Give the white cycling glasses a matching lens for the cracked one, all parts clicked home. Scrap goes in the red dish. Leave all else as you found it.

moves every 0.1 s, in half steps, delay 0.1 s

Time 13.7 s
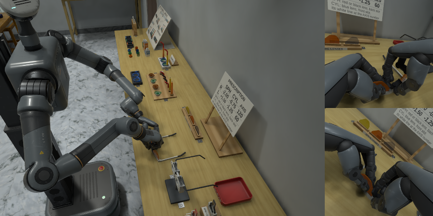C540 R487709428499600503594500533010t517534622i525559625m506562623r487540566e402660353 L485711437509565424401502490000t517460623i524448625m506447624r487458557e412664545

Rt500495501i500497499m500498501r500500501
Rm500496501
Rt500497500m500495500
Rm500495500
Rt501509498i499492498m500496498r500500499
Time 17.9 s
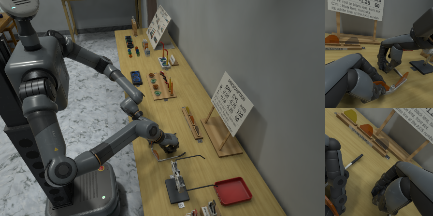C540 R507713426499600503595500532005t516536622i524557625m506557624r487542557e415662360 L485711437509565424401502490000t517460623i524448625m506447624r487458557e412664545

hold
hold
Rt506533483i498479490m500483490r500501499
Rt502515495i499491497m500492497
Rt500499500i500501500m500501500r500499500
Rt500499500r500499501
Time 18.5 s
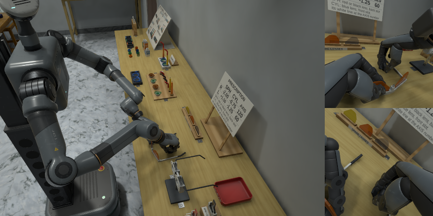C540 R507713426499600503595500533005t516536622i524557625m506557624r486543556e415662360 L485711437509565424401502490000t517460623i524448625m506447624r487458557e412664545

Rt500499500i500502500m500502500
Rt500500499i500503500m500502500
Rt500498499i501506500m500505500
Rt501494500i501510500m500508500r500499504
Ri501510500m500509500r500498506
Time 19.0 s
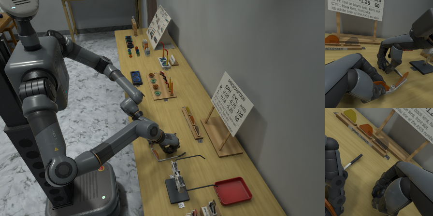C540 R507713426499600503595500532011t515532622i525559625m506560624r487542557e415662360 L485711437509565424401502490000t517460623i524448625m506447624r487458557e412664545

Rt501497501i501509499m500507500r500498506
R506506498t501500501i501506500m500505501r500499505
R506492498r500500504
R506474498i500503501m500504501
R500454494500496500500t501512497i500495499m500495498r500501500
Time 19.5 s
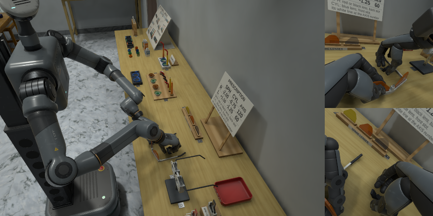C540 R507713426499600503595500532026t517527623i526570624m506569625r487540565e415662360 L485711437509565424401502490000t517460623i524448625m506447624r487458557e412664545

R492442488500492500500t500501500i500499500m500499500r500500501
R480450475500486500500i500495500m500496500
R468470464499482502500t500498500i500500501m500500501r500500501
R469484466499482502500t501511497i500494499m500494498r500500498
R478492475500486500500t500498501i500498500m500499500r500501500
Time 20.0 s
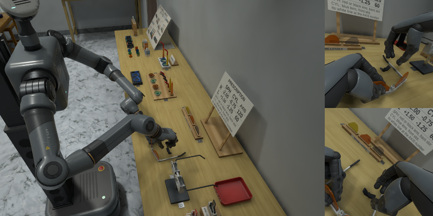C540 R502700421499600502591500541021t517530623i525568625m506567624r487540567e412653352 L485711437509565424400502490000t517460623i524448625m506447624r487458557e412664545

R491498486500492500500t500503499i500496499m500497499r500500499
Rt499492502i500501501m500502501r500500501
hold
R506506498501500502500
hold
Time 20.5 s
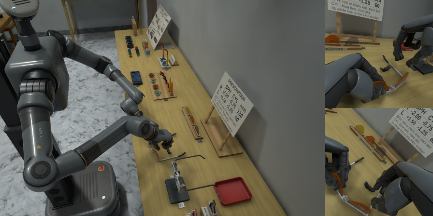C540 R498698418499600502588500548018t517530623i525565625m506565624r487540566e408648348 L485711437509565424400502490000t517460623i524448625m506447624r487458557e412664545

hold
R496508499
R481516500
R477530499
R480544498
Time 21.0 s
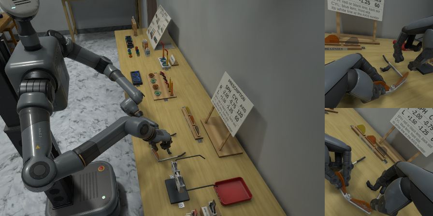C540 R496699418499600502588500548021t516529623i525566625m506565624r487540567e406648348 L485711437509565424400502490000t517460623i524448625m506447624r487458557e412664545

R491546499
R500538500
R504524499
hold
hold
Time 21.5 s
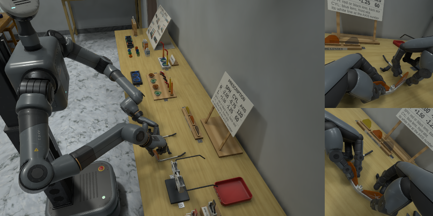C540 R492708418499600502588500548021t516528623i525566625m506566624r487540567e403652348 L485711437509565424401502490000t517460623i524448625m506447624r487458557e412664545

hold
Rt500505500i499494499m500496500
hold
Rt500505500i499494500m500495500
Rt500504500i500496500m500495500
Rt500504500i500496500m500495500
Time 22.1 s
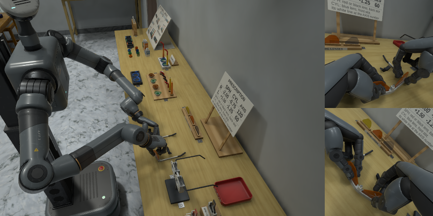C540 R492708418499600502588500548012t516533623i525560624m506562624r487540567e403652349 L485711437509565424401502490000t517460623i524448625m506447624r487458557e412664545

Rt500504500i499495500m500495500
Rt500504500i500495500m500495500
Rt500504500i500495500m500495500
Rt501500500i500497500m500497500
Rt502511496i500495498m500496498r500500499
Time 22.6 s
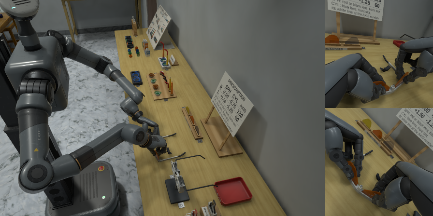C540 R492708418499600502588500548000t516537624i524554625m506554625r487540567e403652349 L485711437509565424401502490000t517460623i524448625m506447624r487458557e412664545

Rt503525488i499488494m500490493r500500497
Rt505536480i499482491m500484490
Rt505534481r500500497
Rr500500497
Rt506533482i499482491r500500497
Rr500500497
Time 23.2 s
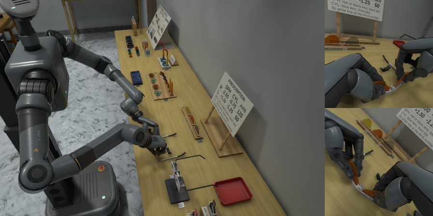C540 R492708418499600502588500548000t516540622i524553624m506553624r487540563e402652348 L485711437509565424401502490000t517460623i524448625m506447624r487458557e412664545

hold
R508500500t506534482r500501497
R506496498
R506492498500500500500
R506488500r500501498
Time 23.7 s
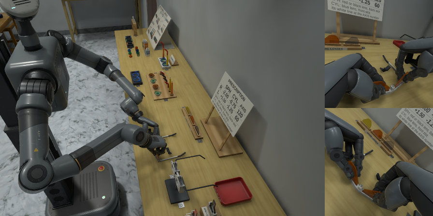C540 R492708418499600502588500548000t516541623i524553624m506553624r487541558e402652348 L485711437509565424400502490000t517460623i524448625m506447624r487458557e412664545

R504492499
R504494499
R504494499
R506494498
R505494496
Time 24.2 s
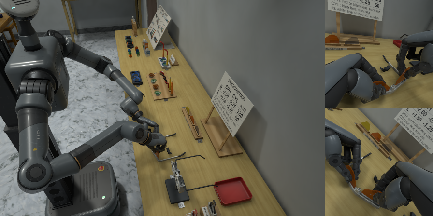C540 R492704418499600502588500548000t516541622i524553624m506553624r487542556e403650348 L485711437509565424401502490000t517460623i524448625m506447624r487458557e412664545

hold
hold
hold
R506504500 L501526502t503473487i499516493m500513493r500499500
R506500500 L501516502t500495499i500503499m500502499r500499500
R504480499 L501514502t500501500i500499500m500499500r500501500
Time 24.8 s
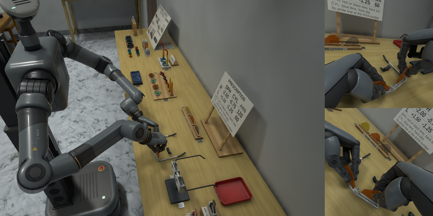C540 R493703418499600502588500548000t516541622i524553624m506553624r487542556e403650347 L485711437509565425401502490000t518460623i524448625m506447624r486458557e412663545

R508458500 L501512502t500501500i500499500m500498500r500501500
R532456501499510498500 Lt500501499i500498499m500497500
R561470502501522496500 L500506500t500502499i500498499m500497500
R582492502502530493500 L500486500t499507500i501489500m500492501r500501503
R593506503502534493500 L503460503503500503500t499514500i502484499m500485500r500501505
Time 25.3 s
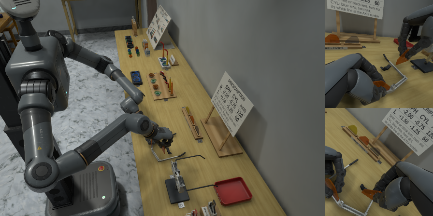C540 R502694418501600503593498538000t516541622i524553624m506553624r487542556e408649348 L485711437508567426401500490003t518464623i524445625m506444624r487458557e413663545

R597506504500536494500 L511432507505498503500t499511501i501487500m500487500r500500507
R601498501500536494500 L521418513507498502500t500506500i501494500m500493500r500501506
R603490496498536494500 L543436531515496500500m500499500r500500505
R604484491496534495500 L565462549520494496500
R602480485496530495500 L578478556520494496500m500501500r500500502
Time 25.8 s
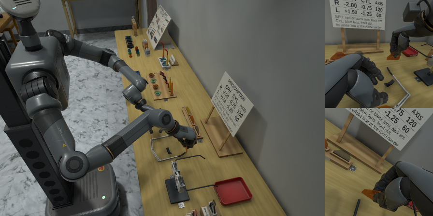C540 R529694418506600502600493506000t516541622i524553624m506553624r487542556e425659363 L492695442509573432401501487027t517475623i525431625m506431624r487460565e419653549

R599478476495528497500 L581488561520494496500
R593480461492524500500 L581496559520494496500
R588482446489520499500 L581502559522492495500
R577492430487516500500 L580506557520492496500
R567502417488512502500 L581510559518492499500
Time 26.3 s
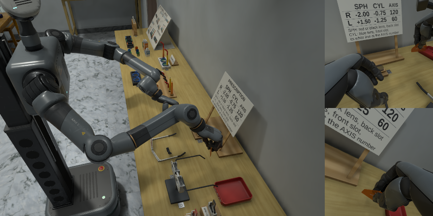C540 R555688407506600493598493484000t516541622i524553624m506553624r487542556e443655377 L515694459516584448402507482026t517475623i525431625m506432624r487460567e425642547

R552516411488506502500 L579512559518492499500e519488465
R540524406486502502500 L577512560518492499500e519492459
R529530405486500502500 L573512559519492500500
R523532411488500502500 L568508557517492501500
R516528430492498502500 L550506545513492502500
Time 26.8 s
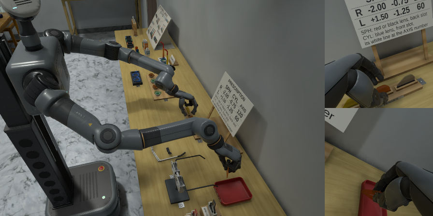C540 R567693383503598482598494480000t516541622i524553624m506553624r487542556e451648384 L536697476518592464403510477026t517475623i525431625m506432624r487460567e431637537

R511520453494498502500 L533504532509494501500
R503510476 L516502518
R500502492498500499500 L504500507502498499500
hold
hold
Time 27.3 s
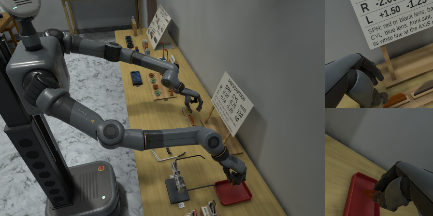C540 R569697374502598479598494481000t516541622i524553624m506553624r487542556e454646387 L543698483519594470404511474026t517475623i525431625m506432624r487460567e433635530

hold
L500500500
hold
R497496503
hold
R496500501
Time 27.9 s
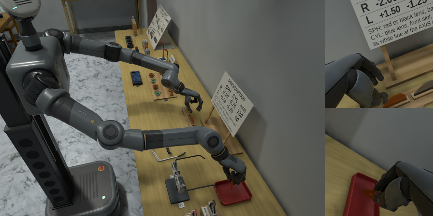C540 R568696375502598478598494481000t516541622i524553624m506553624r487542556e453646387 L543698482519594470404511474026t517475623i525431625m506432624r487460567e433635530

R498500501
hold
R500500500 L498500499t500499500i500503499m500502500
R500510500 L492502488499500498500t500498500m500501500
R501524498 L485508477498500494500t501488497i499507498m500506498r500500498
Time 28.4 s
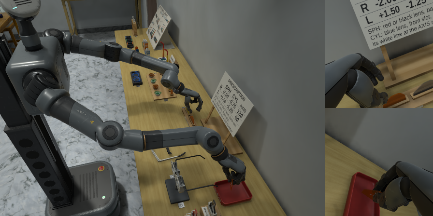C540 R568697374502598478598494481000t516541622i524553624m506553624r487542556e453646386 L542698482519594470404511473025t517474623i525433624m506433624r487460567e433635530

R505534496 L486524475t500498500i500501500m500502500r500499500
R505538494 L490538480498498499500t500492499i500503500m500504499r500500499
R503534497 L496540487t499505502i500498501m500499501r500500501
R503526497 L500534492t500497500i500501500m500502500
R502514499 L499518498t500504501i500498501m500498501
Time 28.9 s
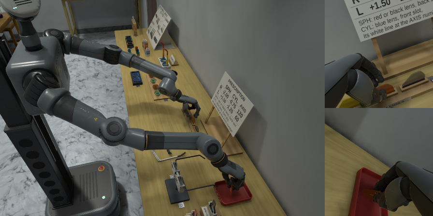C540 R569706373502598479598494481000t516541622i524553624m506553624r487542556e455647392 L540706477521593469405513473016t517469623i525436624m506436624r487460566e432638528

hold
R498500501
L500500500
hold
Rt504527486i499485493m500487492r500501500 Lt500498500i500503500m500502500
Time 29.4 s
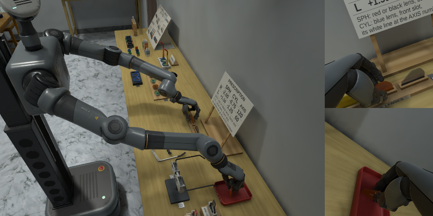C540 R569707373502598478598494481000t516541622i524553624m506553624r487542556e456647394 L540707477521593469405513473020t517471623i525434625m506435625r487460567e432639526

Rt501511496i500494498m500495498 Lt500495500i499506500m500505500
Rt500499500i500501500m500501500r500499500
Rt500499500i500501500r500499500 Lt500496500i499506500m500505500
Rt500499500i500502500m500502500 Lt500496500i499507500m500505500
Rt500499500i500502500m500502500 Lt500496500i499506499m500505500
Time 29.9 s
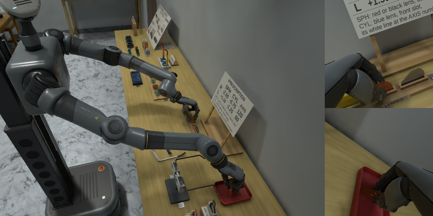C540 R569707373502598478598494481000t516539623i524555625m506555624r487542557e456647393 L540707476521593469405513473010t517466623i525440625m506440625r487460567e432639526

Rt500495500i501506500m500505500r500500501 Lt500496500i499507499m500505500
Rt500488500i501511500m500510500r500499505 Lt500496500m500505500
Rt501490500i501509500 Lt499500500i500501500m500501500
Rr500499505 Lt501491497i500504498m500503498r500500499
Rr500499506 Lt502482492i499508496m500507495r500500497
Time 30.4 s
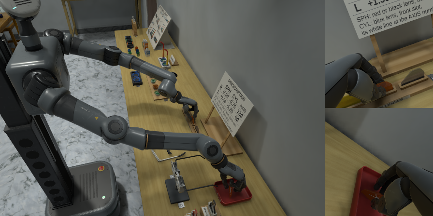C540 R569707373502598478598494481020t517528623i525565625m506565624r487541561e456647394 L540707476521593469405513473001t517464624i524447625m506446625r487460567e432639526

Rt500500501 Lt503475489i499512495m500511494
Li499512495r500500497
Li499513495r500500497
Li499513494r500500497
Rr500500501 Lr500500497
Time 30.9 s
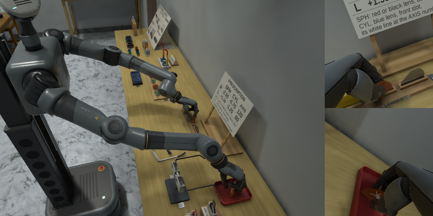C540 R569707373502598478598494481022t517528624i525566625m506566624r487540566e456647394 L540707476521593469405513473000t517461623i524447624m506447624r487460562e432639526

Lr500500497
R500496500 L500498500
R500478500 L500486500r500499497
R498454501 L500468500
R487428504e481492439 L498450501
R472414511503500503500 L497438497
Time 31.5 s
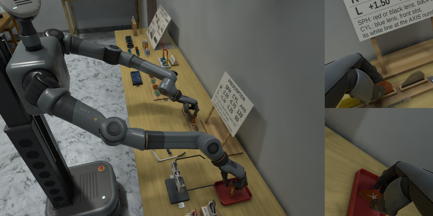C540 R569702373502598478598494481022t517528624i525566625m506566624r487540567e455646390 L540704477521593469405513472000t517461623i524448624m506447624r487459558e432638528

R453412518507498504500 L489434485499496498500t504477490r500498499
R439414527508496506500 L478440469499492498500
R430418526509496508500 L467454454499488498500e504480505
R427420522511496507500 L458466444499484498500e505486494
R425424515512494507500 L454478439499484498500e505490484
